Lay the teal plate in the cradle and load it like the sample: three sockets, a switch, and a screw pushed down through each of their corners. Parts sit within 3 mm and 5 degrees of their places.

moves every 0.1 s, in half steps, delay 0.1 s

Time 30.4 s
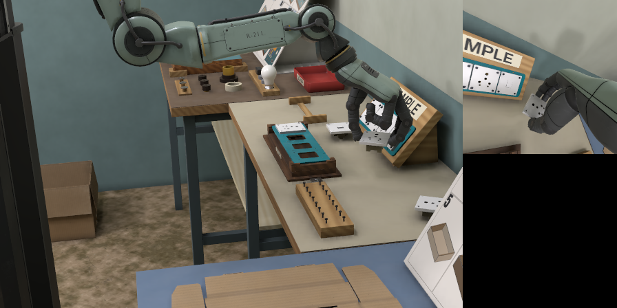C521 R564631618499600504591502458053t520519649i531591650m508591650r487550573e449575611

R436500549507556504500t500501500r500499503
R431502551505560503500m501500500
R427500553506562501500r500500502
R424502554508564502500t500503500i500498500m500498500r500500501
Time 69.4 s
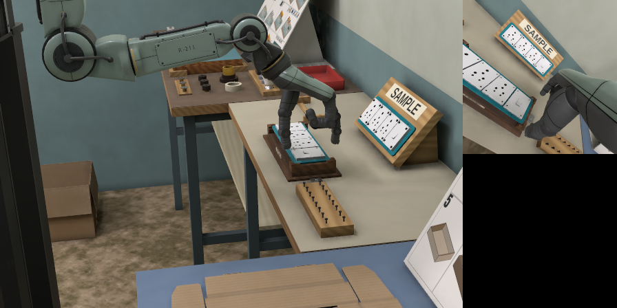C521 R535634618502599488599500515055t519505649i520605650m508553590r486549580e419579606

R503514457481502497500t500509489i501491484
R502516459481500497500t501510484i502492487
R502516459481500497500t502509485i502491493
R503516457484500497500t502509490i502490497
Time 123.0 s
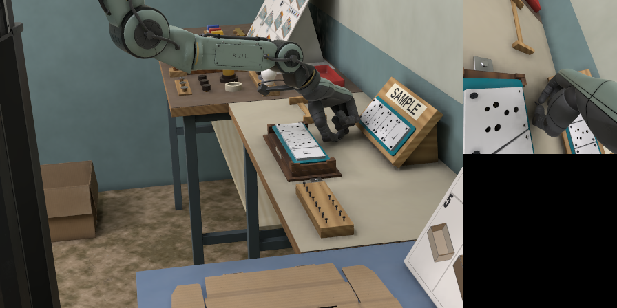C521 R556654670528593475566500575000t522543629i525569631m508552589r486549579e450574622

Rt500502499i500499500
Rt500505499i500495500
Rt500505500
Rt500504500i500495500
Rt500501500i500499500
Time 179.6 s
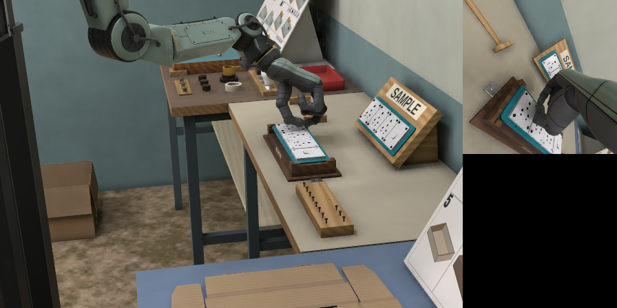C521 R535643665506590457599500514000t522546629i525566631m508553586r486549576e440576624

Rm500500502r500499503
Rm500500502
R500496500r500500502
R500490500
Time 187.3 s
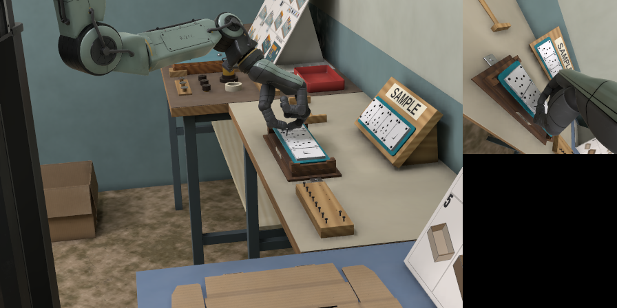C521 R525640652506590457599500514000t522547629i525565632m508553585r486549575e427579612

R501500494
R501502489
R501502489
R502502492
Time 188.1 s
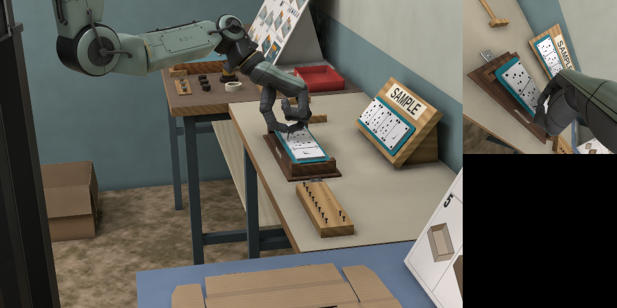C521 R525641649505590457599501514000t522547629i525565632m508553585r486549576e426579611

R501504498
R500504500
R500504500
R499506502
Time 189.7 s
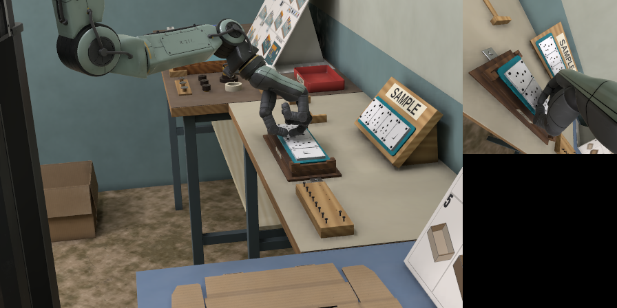C521 R525643649505590457599501514000t521545629i525566632m508552585r486549576e426579612

Rt501499499r500500503
Rt501500500m500500502r500500502
hold
R500496500m500500501r500500501
R500488500
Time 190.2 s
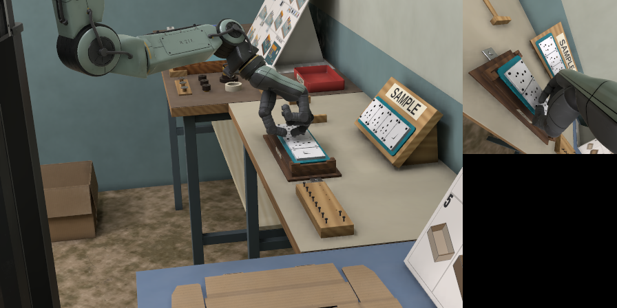C521 R525643649506590457599501514000t522543629i524570631m508552589r486548579e426579612

R496486500
R490490497
R486496497498500499500
R482502496
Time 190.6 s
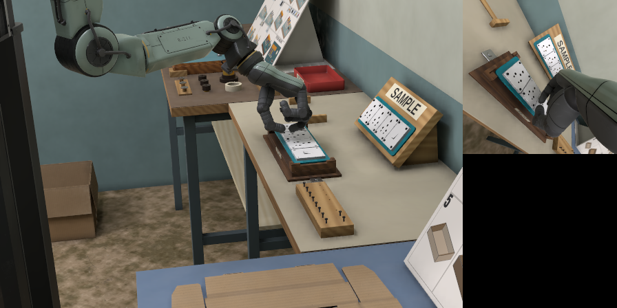C521 R523641649506590457599500514000t522543629i524570631m508552589r486548580e425579610

R486508497
R494514499
R498516499
R500514500
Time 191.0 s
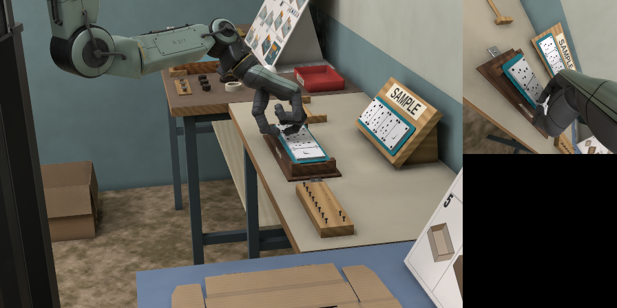C521 R521643649506590457599500514000t522543629i524570631m508552589r486548580e424579610

R500510500
R500506500
R500500500
R500494500
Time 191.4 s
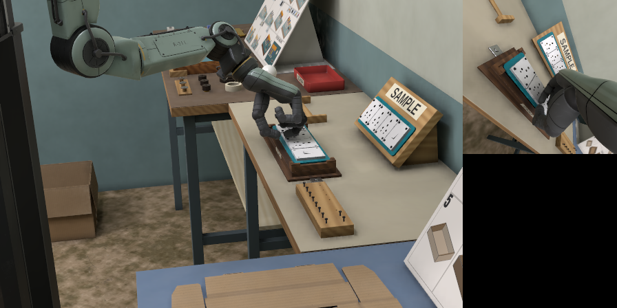C521 R521644649506590457599500514000t522543629i524569630m508552589r486548580e424579610

R503488484i500500501
R510482456
R515486429
R520496409
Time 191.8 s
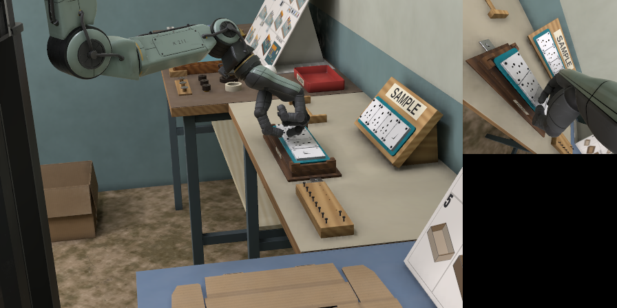C521 R523641642506590457599500514000t522543629i524569631m508552589r486548580e422579608

R522500400
R521502399
R522500400
R522500400
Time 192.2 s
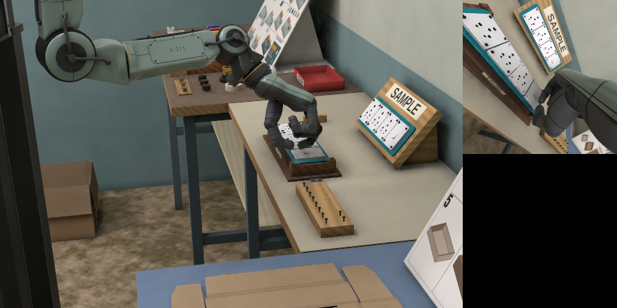C521 R528641618505590457599501514000t522543629i524569631m508552589r486548580e415579605

R522500400
R523502398
R523502398
R522500400
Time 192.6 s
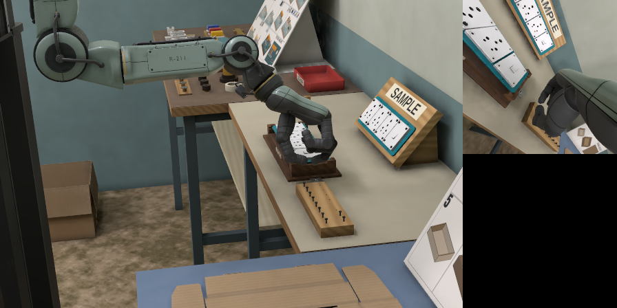C521 R533642598505590457599501514000t522543629i524569631m508552589r486548580e415579606

R522500400
R522500400
R523502398
R523500398
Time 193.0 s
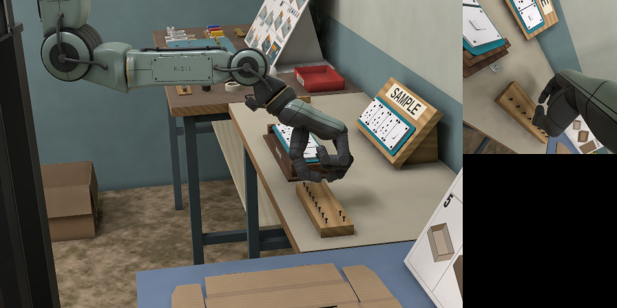C521 R538642573506590457599500514000t522543629i524569631m508552589r486548580e422579606

R519504411
R515512432
R509512458
R503506484
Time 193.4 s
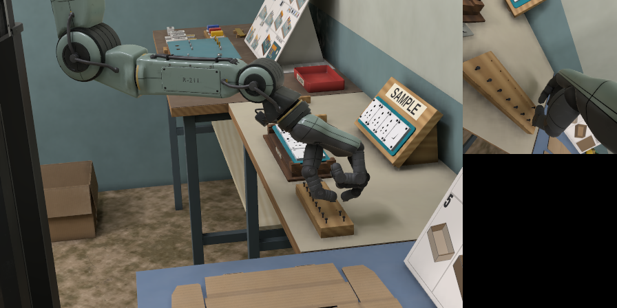C521 R542644558506590457599500514000t522543629i524569631m508552589r486548580e429579603

hold
R499500502
hold
R499506502
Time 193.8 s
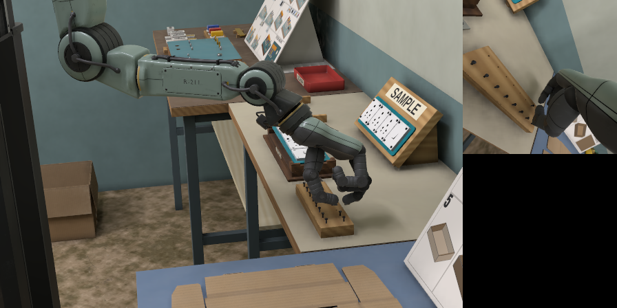C521 R542644558506590457599500514000t522543629i524569631m508552589r486548580e429579603

R500514504
R500518504
R499514502
R500510500
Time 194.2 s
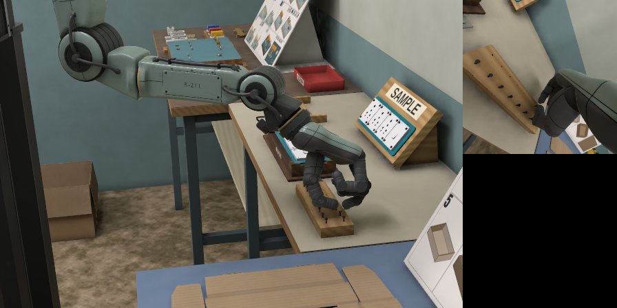C521 R542647558506590457599500514000t522543629i524569631m508552589r486548580e429579603

R500504500
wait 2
Rt500502500i500498500
Rt500505500i501494500
Rt500505500
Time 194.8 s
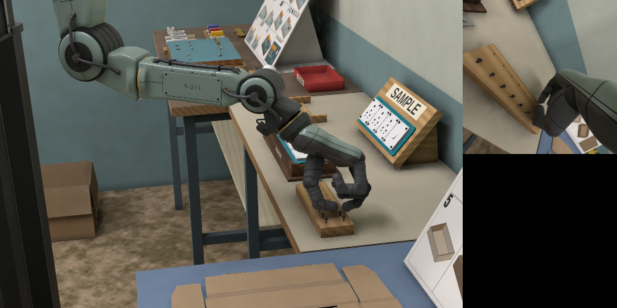C521 R542648558506590457599500514000t522544629i524568631m508552589r486548580e429579603

Rt500505499i501495499
Rt500500499i500498499
Rt500501498i500498498m500500498r500500498
R500498500m500500497r500500497
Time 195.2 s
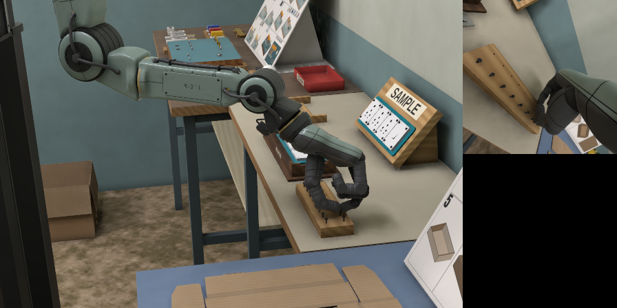C521 R542648558506590457599500514000t522547629i525565632m508552589r486548580e429579603

R500490500i500498499m500500497r500500497
R499480502m500500498r500501498
R498468517
R497460538
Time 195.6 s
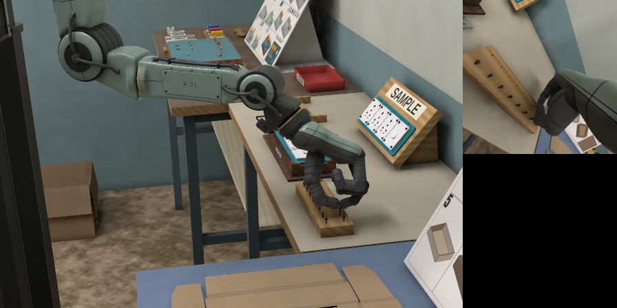C521 R541645559506590457599500514000t522546628i525564631m508553586r486549576e428579604

R495470569
R494488595
R493498606500500500500
R495500606
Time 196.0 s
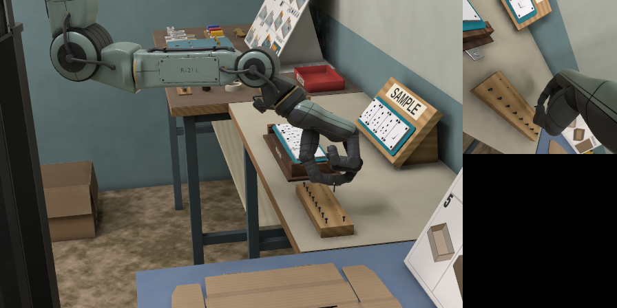C521 R540639573506590457599500514000t522546628i525564631m508553585r486549576e424579606

R494500604
R494500604
R493500606
R493500606
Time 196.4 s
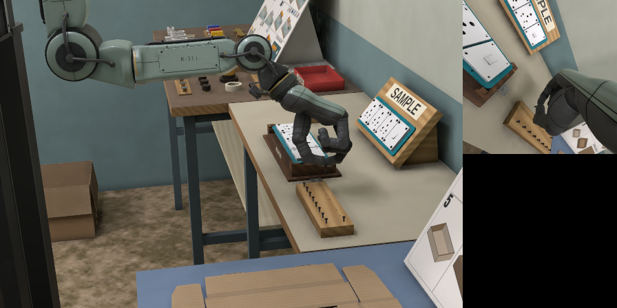C521 R539639599506590456599500514000t522546628i525564631m508553585r486549576e421579607

R493498606
R493498606
R494498604
R494500604
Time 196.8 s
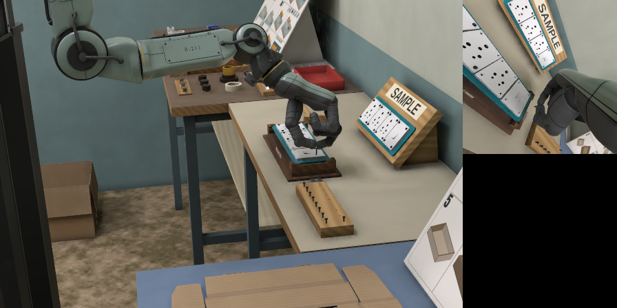C521 R537639619507590456599500514000t522546628i525564631m508553585r486549576e423579608

R493500606
R493500606
R493498606
R493498601
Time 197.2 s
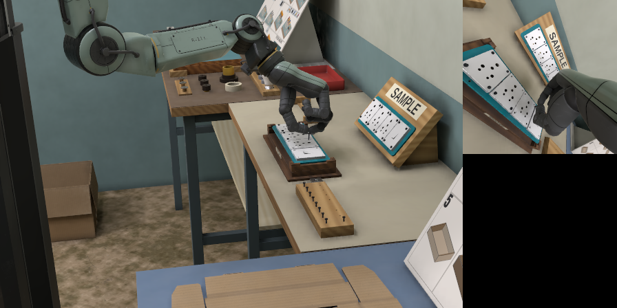C521 R536639642507590456599499514000t522546628i525564631m508553585r486549576e430579613

R495504582
R496510558
R497510530
hold
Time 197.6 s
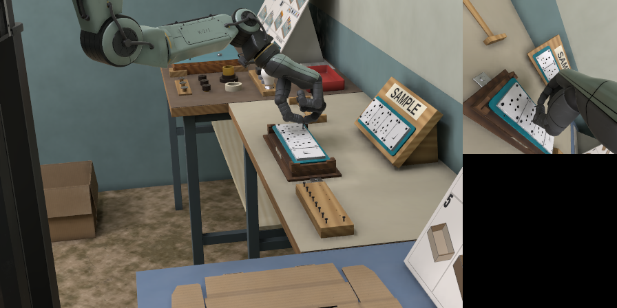C521 R534640660506590456599500514000t522546628i525564631m508553585r486549576e437577621

R500500500
R501498498502500501500
hold
hold
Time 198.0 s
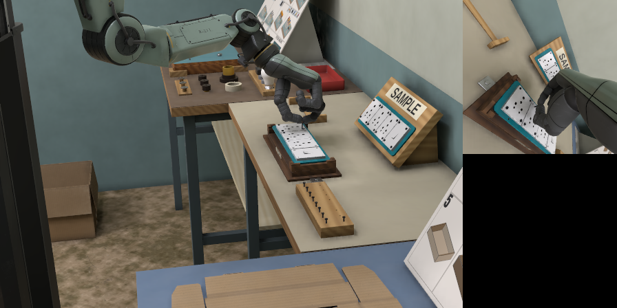C521 R534640661506590457599500514000t522546628i525564631m508553585r486549576e437577622

R504502502
R507502504
R509502504
R507502504
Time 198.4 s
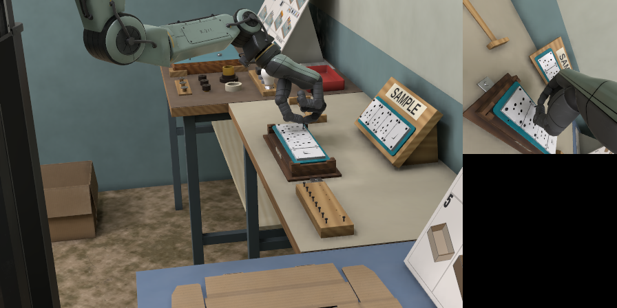C521 R535640662506590457599500514000t522546628i525564631m508553585r486549576e438576622

R504502502
R503504499
R501504498
R501504498
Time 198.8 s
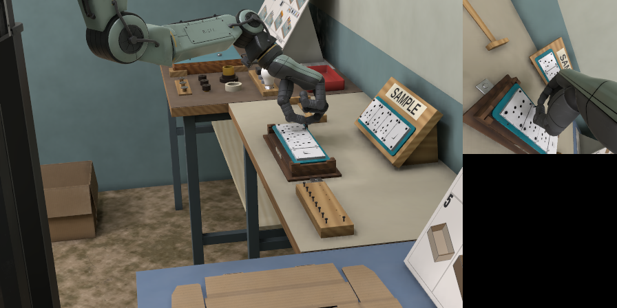C521 R536641662506590457599500514000t522546628i525564631m508553585r486549576e439576623

R501506498
R500506500
R498504499
R498504499
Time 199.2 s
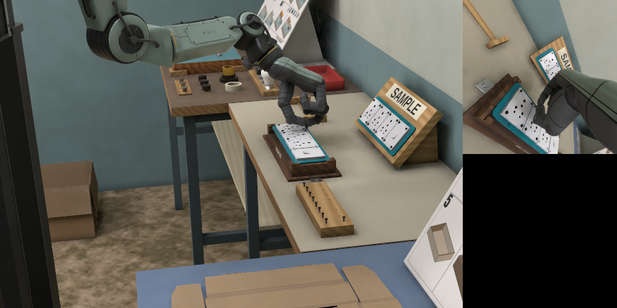C521 R536642662506590457599500514000t522546628i525564631m508553585r486549576e439576623

R498506499
R500506500
hold
hold
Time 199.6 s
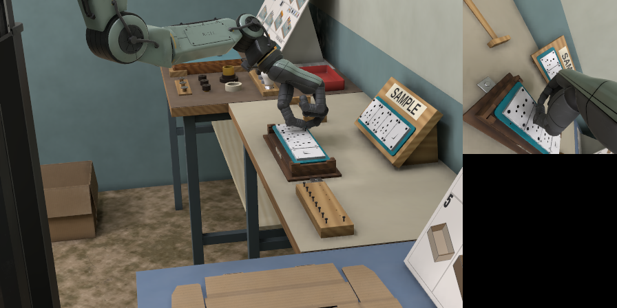C521 R536643662506590457599500514000t522546628i525564631m508553585r486549576e439576623

hold
Rt500501500i500499499
Rt499500500i500499500
Rt500499500i500501500
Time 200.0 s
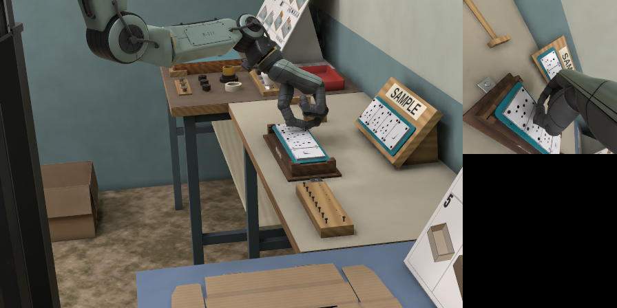C521 R536643662506590457599500514000t522546628i525564631m508553585r486549576e439576623

hold
Rt501498500i500503500
Rt500497500i499505500m500500502r500499502
Rt500498500m500500503r500499503
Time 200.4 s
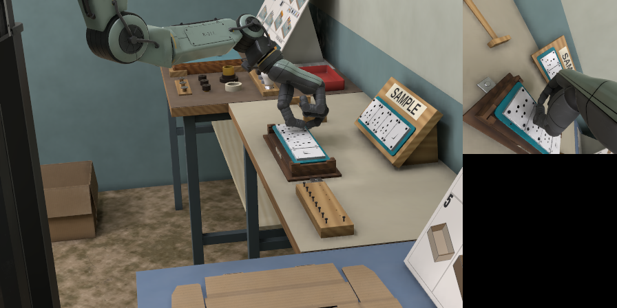C521 R536643662506590457599500514000t522545629i525566631m508552586r486549576e439576623

Ri500502500
R500496500m500500502r500500502
R500488500
R492486498
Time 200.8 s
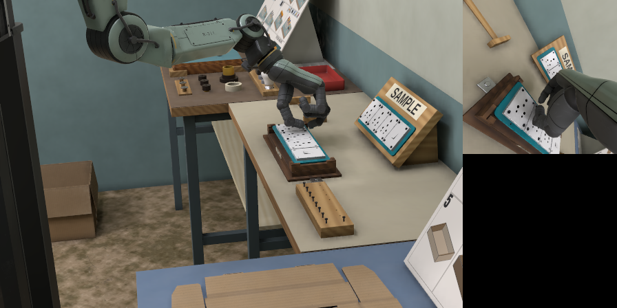C521 R536643662506590457599500514000t522543628i525570631m508552589r486548579e439576623

R478492496
R476502495
R488512497
R498518499
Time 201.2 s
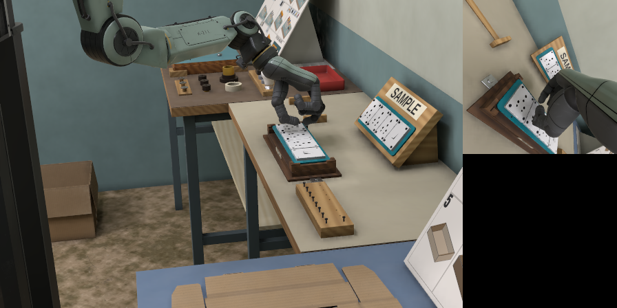C521 R533641661506590457599500514000t522543628i525570631m508552589r486548580e436577621

R502516501
R500510500
hold
R499500497i499501500
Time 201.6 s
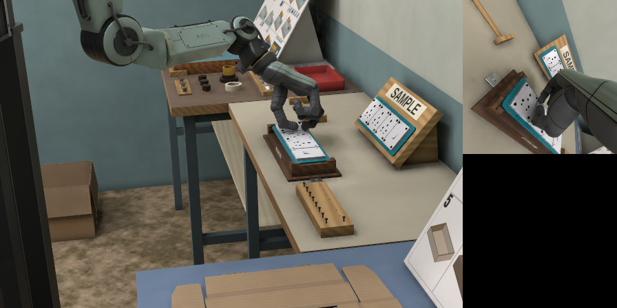C521 R533644661506590457599500514000t522543628i525569630m508552589r486548580e436577621

R499492497
R503486481
R505482453
R506488423
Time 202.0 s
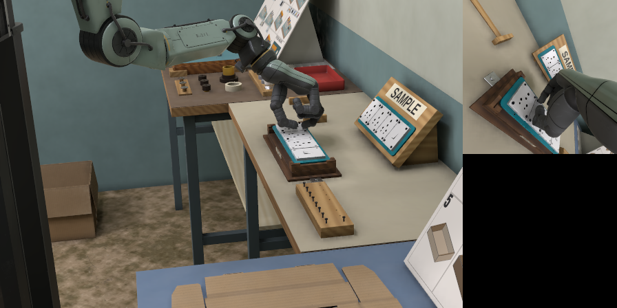C521 R533642658506590457599500514000t522543628i524570630m508552589r486548580e434578618

R507496403
R510500393
R511500392
R510500393
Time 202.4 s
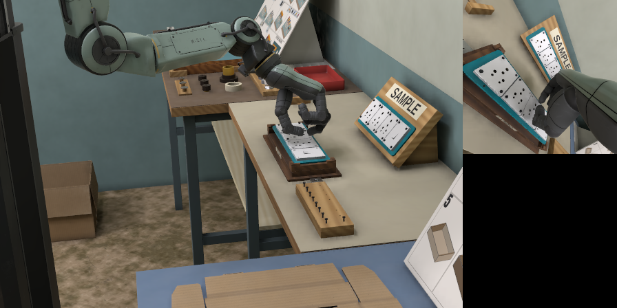C521 R535641637506590457599500514000t522543628i524570630m508552589r486548580e427579610

R510500393
R508502393
R510502393
R511502392
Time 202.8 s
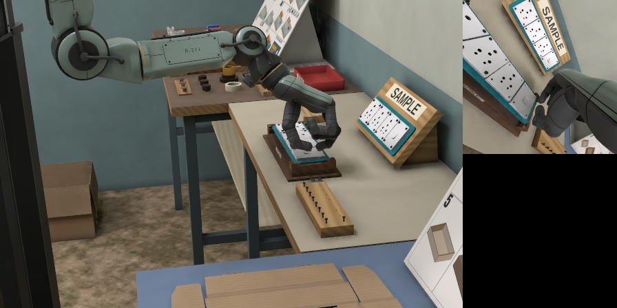C521 R536641616505590458599501514000t522543628i524570630m508552589r486548580e422579607

R511500392
R508500393
R508500393
R511502392
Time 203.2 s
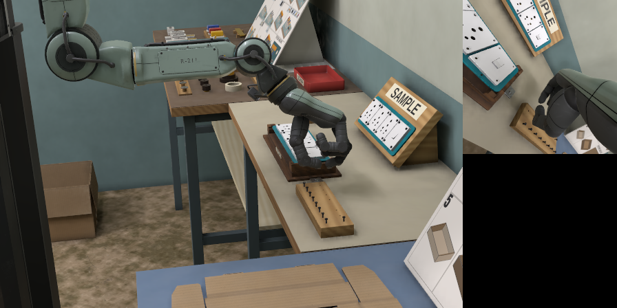C521 R539642590506590458599500514000t522543628i524570630m508552589r486548580e421579607

R511502392
R510500393
R510500393
R509504404496500498500
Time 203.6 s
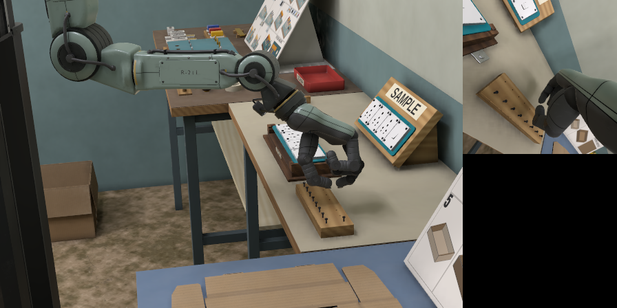C521 R541642566506590458599500514000t522543628i524570630m508552589r486548580e427579604

R507512426
R504512455
R502506483
hold
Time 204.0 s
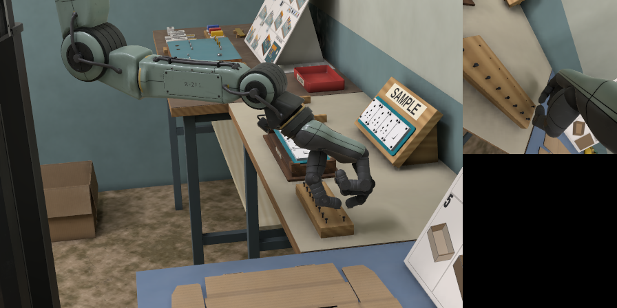C521 R542644552506590457599500514000t522543628i524570630m508552589r486548580e431579602

hold
hold
R500500500
R500506500
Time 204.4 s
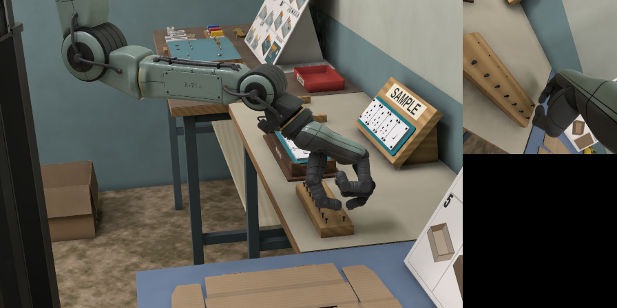C521 R542644552506590456599500514000t522543628i524570630m508552589r486548580e431579602

R501514503
R500518504
R501514503
R500508500
